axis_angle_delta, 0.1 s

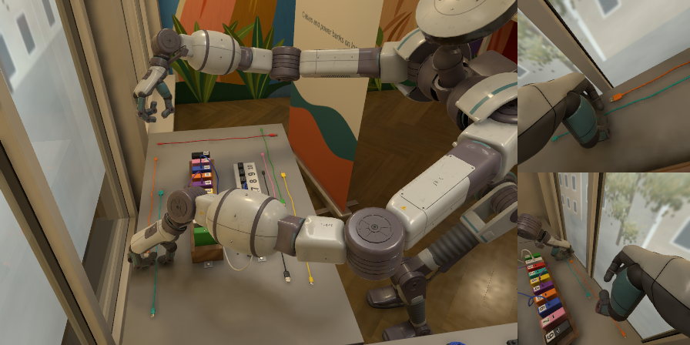R 959 -204 227, -19 33 -92, 81 58 5, 10, tips 24 36 133, 26 80 135, 9 55 92. L 989 195 0, 0 0 -100, -100 -9 0, 6, tips 24 -39 133, 27 -77 135, 9 -55 93. Base. Camera 811 942 880, -12 -78 -61, -99 15 0

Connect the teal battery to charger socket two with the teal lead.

right position: 0.0 0.0 0.0; gripper: 1.1; thumb: 0.0 0.0 0.0; index: 0.0 0.0 0.0; middle: 0.0 0.0 0.0
left position: 0.0 0.0 0.0; gripper: 0.0; thumb: 0.0 -0.5 0.0; index: 0.0 0.5 0.0
base: 0.0 0.0 0.0
